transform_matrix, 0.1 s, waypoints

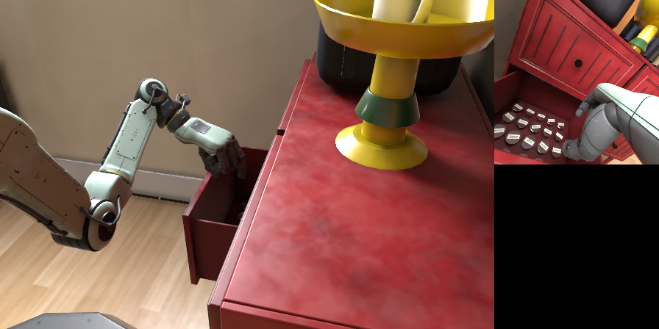R 564 215 263, 20 -19 -96, 52 -81 27, 37, tips 20 18 149, 19 95 150, 8 52 89, -13 49 80. Camera 176 -556 870, 41 72 -56, 86 -51 -1
matrix: 0.827 0.523 0.205 0.564 0.558 -0.808 -0.191 0.215 0.066 0.272 -0.960 0.263; gripper: 0.037; thumb: 0.020 0.018 0.149; index: 0.019 0.095 0.150; middle: 0.008 0.052 0.089; ring: -0.013 0.049 0.080

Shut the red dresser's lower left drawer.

matrix: 0.773 0.556 0.305 0.526 0.625 -0.749 -0.218 0.244 0.107 0.359 -0.927 0.275; gripper: 0.038; ring: -0.013 0.048 0.079
